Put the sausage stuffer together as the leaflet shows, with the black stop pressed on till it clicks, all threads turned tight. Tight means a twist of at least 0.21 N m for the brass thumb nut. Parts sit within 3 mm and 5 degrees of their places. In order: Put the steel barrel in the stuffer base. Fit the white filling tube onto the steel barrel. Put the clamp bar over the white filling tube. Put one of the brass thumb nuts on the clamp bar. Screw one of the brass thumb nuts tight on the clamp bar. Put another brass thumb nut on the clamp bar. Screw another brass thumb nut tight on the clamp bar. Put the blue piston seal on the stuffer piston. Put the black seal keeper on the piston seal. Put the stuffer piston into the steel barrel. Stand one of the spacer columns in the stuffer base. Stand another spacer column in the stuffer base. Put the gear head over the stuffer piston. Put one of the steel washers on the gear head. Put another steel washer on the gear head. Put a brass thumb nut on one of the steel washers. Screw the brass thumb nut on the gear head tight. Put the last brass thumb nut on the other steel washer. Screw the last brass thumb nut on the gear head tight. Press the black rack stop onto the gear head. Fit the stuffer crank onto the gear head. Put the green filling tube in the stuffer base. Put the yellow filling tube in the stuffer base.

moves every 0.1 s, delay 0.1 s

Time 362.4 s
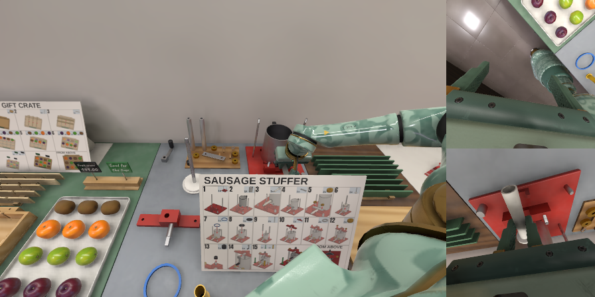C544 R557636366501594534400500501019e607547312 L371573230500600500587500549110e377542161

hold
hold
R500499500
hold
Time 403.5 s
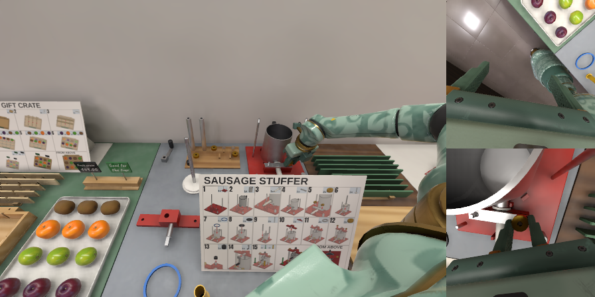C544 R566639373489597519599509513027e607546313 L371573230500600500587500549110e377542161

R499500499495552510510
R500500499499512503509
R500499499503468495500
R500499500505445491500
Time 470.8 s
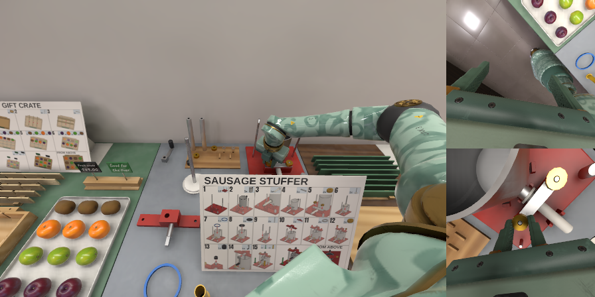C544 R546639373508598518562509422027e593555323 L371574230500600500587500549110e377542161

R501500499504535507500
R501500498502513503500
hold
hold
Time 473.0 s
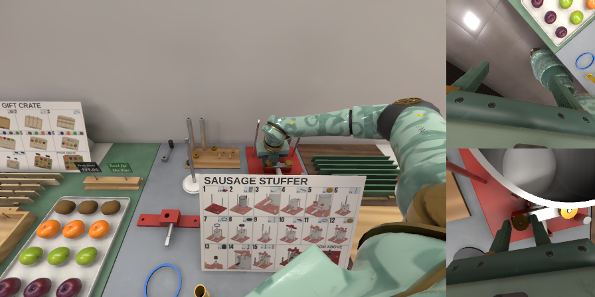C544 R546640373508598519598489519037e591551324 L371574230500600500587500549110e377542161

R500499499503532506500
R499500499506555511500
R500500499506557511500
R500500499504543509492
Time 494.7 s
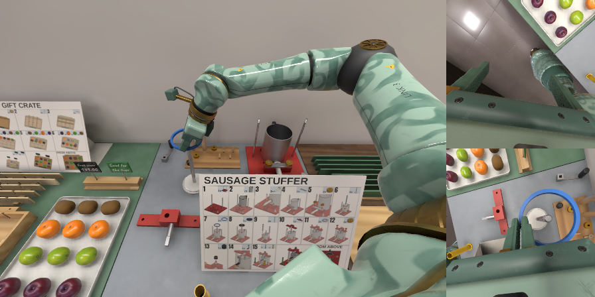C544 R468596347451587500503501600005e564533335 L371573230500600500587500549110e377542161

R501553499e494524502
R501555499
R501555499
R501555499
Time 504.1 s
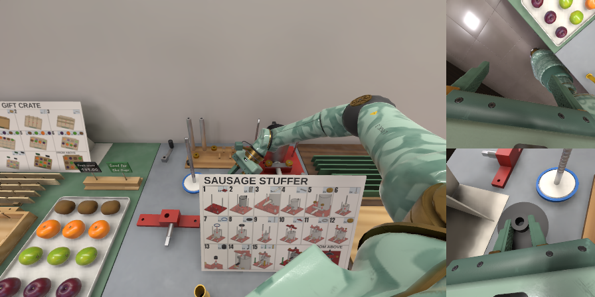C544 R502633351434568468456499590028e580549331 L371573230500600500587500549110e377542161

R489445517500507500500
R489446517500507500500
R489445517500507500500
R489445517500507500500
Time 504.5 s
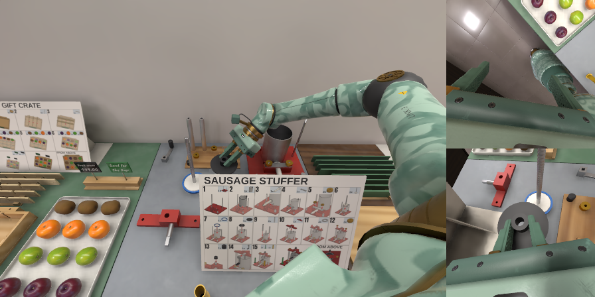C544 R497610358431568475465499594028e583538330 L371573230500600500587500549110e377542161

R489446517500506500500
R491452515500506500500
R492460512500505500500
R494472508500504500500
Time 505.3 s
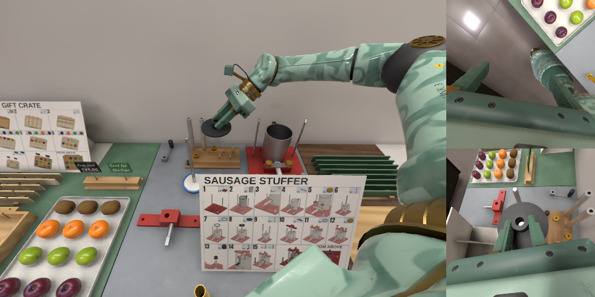C544 R492582366429568482476499597028e583528329 L371573230500600500587500549110e377542161

R500500500
R499500500
R495500498
R489500496
R480501493
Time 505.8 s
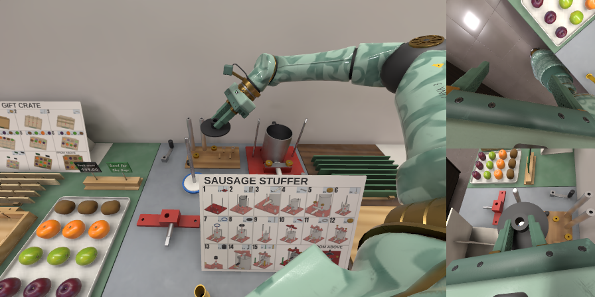C544 R490582366429568482475499597028e581528329 L371573230500600500587500549110e377542161

R473501491
R469501490
R469501490e479496506
R470501491500500501500e478496506
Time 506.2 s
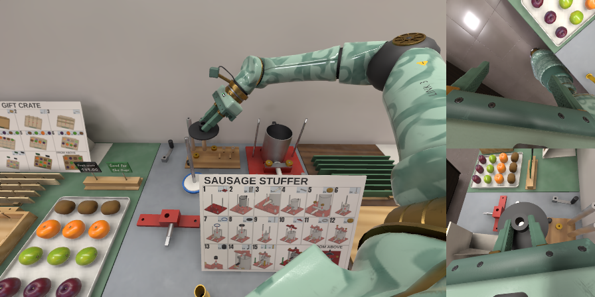C544 R479583362429568482475500597028e573527332 L371573230500600500587500549110e377542161

R472501491
R480504493
R489506496
R496503499
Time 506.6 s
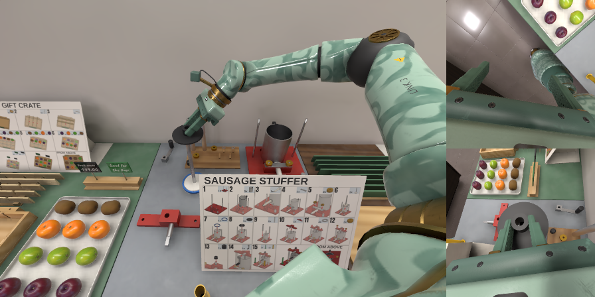C544 R469585359429568482475500597028e567527334 L371574230500600500587500549110e377542161

hold
hold
hold
R501501499
R501503500
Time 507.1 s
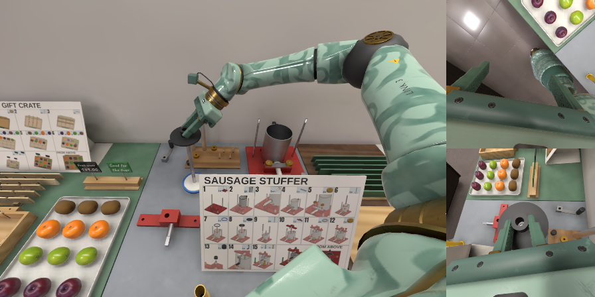C544 R468586359428568482475500597028e567527334 L371574230500600500587500549110e377542161

R501505500
R500505499
R500505499
R500505500
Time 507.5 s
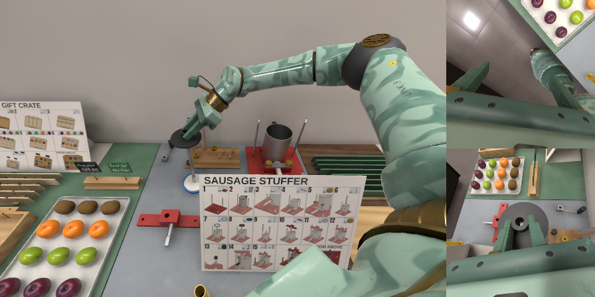C544 R468588359428568482475500597028e566529334 L371574230500600500587500549110e377542161

R500504500
hold
hold
hold
R501506499
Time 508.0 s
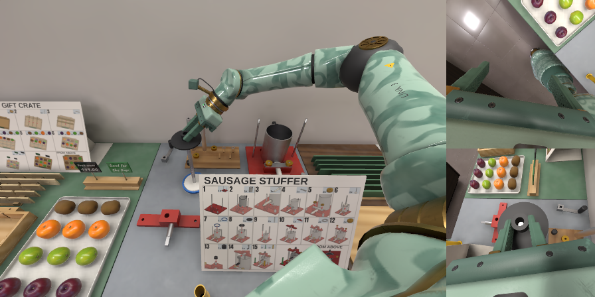C544 R468589359428568482475500597028e566529334 L371573230500600500587500549110e377542161

R501514499
R500527499
R500537500
R500544499
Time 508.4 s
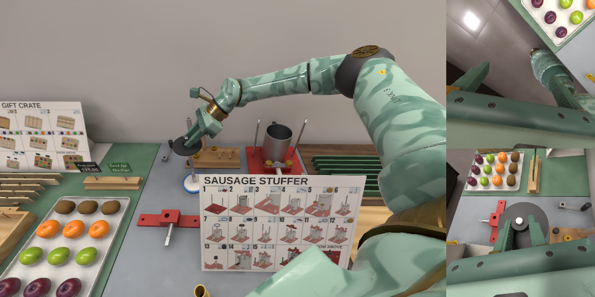C544 R468602359429568482475500597028e565536335 L371573230500600500587500549110e377542161

R500546499
R501546498500501501500
R501546498e490530500
R501546498
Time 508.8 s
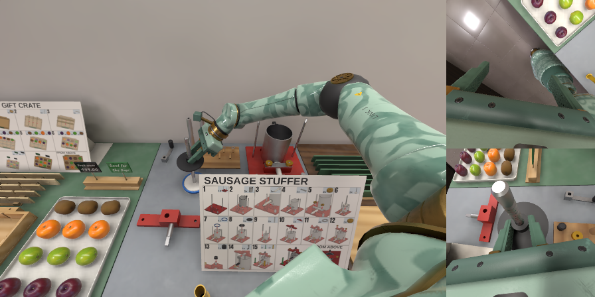C544 R468619359428567482476500597028e562548335 L371573230500600500587500549110e377542161

R500546499500500500500
R500544499
R500541499
R501532499
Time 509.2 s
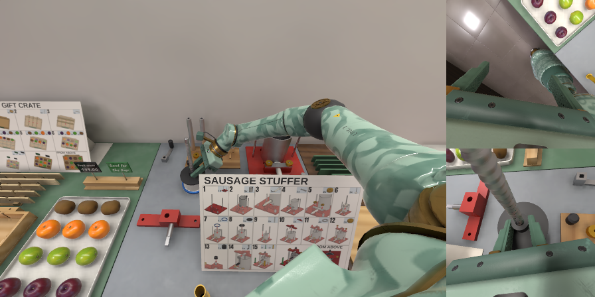C544 R468638359428567482476500597028e556562333 L371573230500600500587500549110e377542161

R501522499
R500514499
R500509499
R500504499
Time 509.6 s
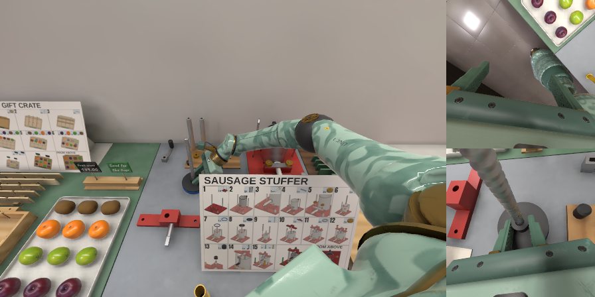C544 R468646359428567483476500597028e554567331 L371573230500600500587500549110e377542161

hold
hold
R500500499500500500517
hold
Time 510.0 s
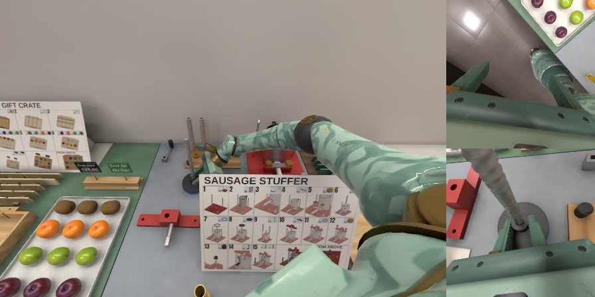C544 R468646359428567483476499597045e554568331 L371573230500600500587500549110e377542161

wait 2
R501498500
R502494501
R505489502
R510483503
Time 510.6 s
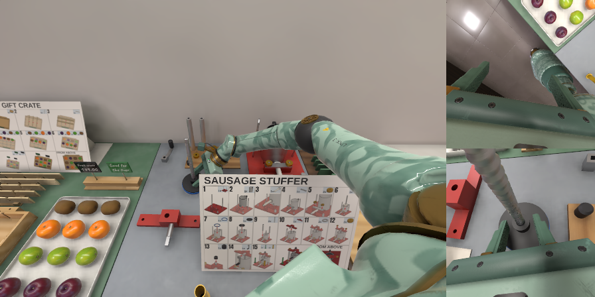C544 R469645359428567483476499597045e555566332 L371573230500600500587500549110e377542161

R514477504500499499500
R517469504500498497500
R518461503501496495500e515461507
R516452503503494491500
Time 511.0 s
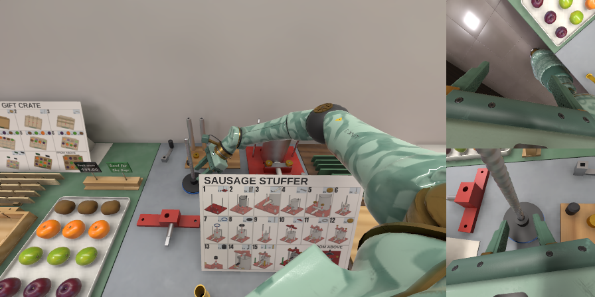C544 R475634360430569482475500597045e562555334 L371573230500600500587500549110e377542161

R514445503504492488500
R512443503505491486500
R511442504506489484500
R508442507507487482500e487457497
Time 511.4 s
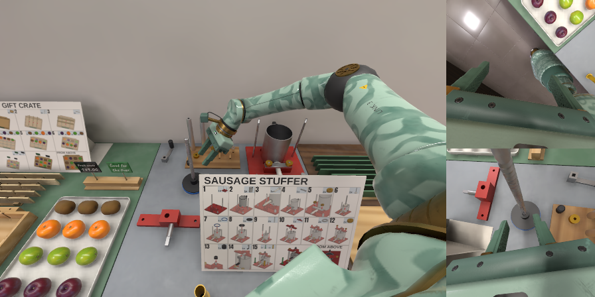C544 R480612361445581480464499593045e563532335 L371574230500600500587500549110e377542161

R502444509509486480500e476461496
R487449507512485478500e456465496
R473457503514485478500e442469493
R468469496514486480500
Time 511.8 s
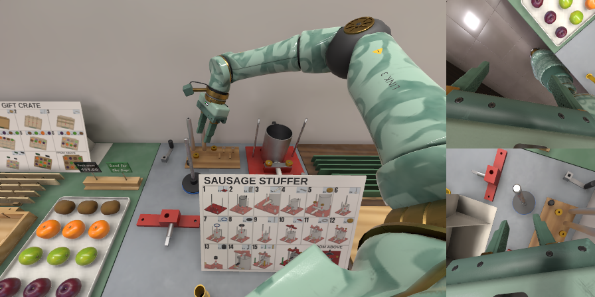C544 R478590364474595484445499584045e547518333 L371573230500600500587500549110e377542161

R472480491513487483500
R485490490510490488500e468489491
R495496491507493492500e487497496
R500500495504496496500
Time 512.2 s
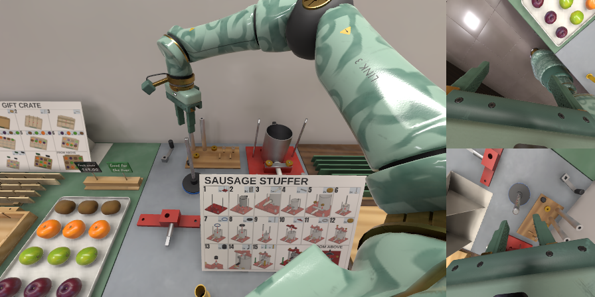C543 R470583361497600498432499574045e534513330 L371574230501600500587500549110e378542161

hold
hold
hold
R501504499
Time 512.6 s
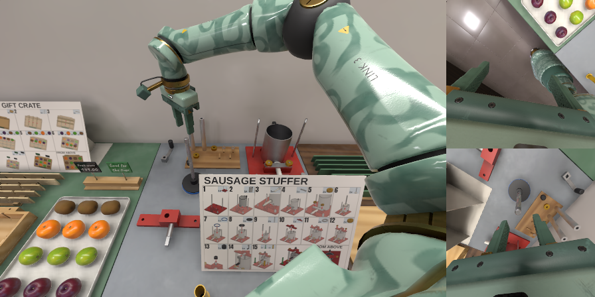C544 R469583360499600500430499572045e533512330 L371574230500600500587500549110e377542161

R501511498
R500519496
R499524496499500501500
R500526497
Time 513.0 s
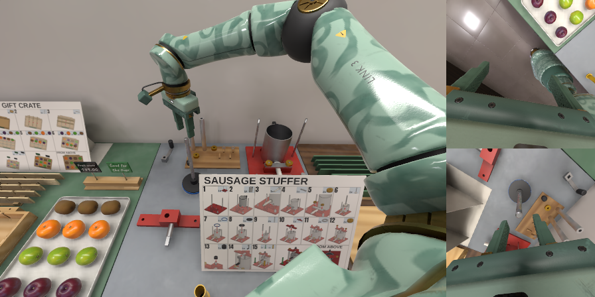C544 R469589359499600500430499572045e533516331 L371574230500600500587500549110e377542161

R501523498
R501518499
R500514499
hold
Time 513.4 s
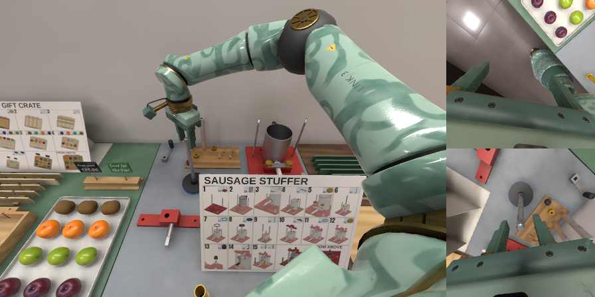C544 R469598358498600499431499572045e533521332 L371573230500600500587500549110e377542161

R500502499
hold
R501500500500500500460
R501500500500500500460
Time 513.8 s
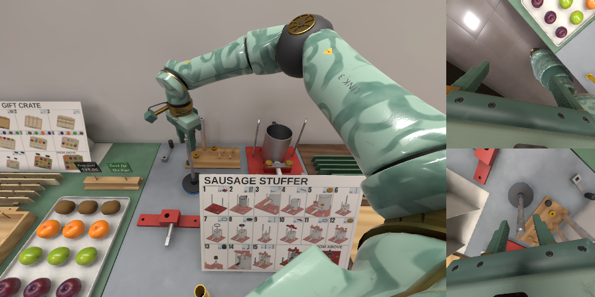C544 R469599358498600499431499572043e533521332 L371574230500600500587500549110e377542161

R500500500500500500460
R500499499500500500487
hold
hold
hold
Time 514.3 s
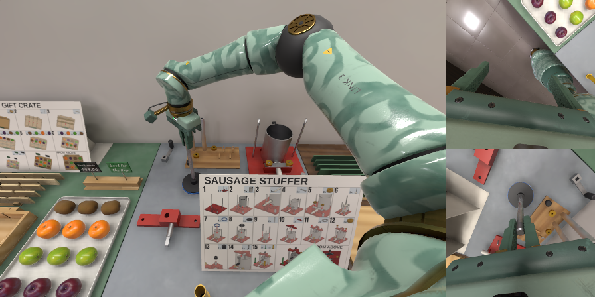C544 R469599358498600500431499572014e533521332 L371574230500600500587500549110e377542161

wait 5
R500492499
R502485499
R510474500
R522466500
R537463501
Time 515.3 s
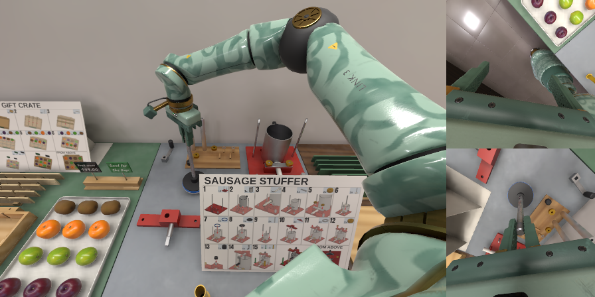C544 R472592358499600499430499572014e538515331 L371574230501600500587500549110e378542161

R548466502
R554466505e554484495
R554465507e553489493
R553465509e552495491
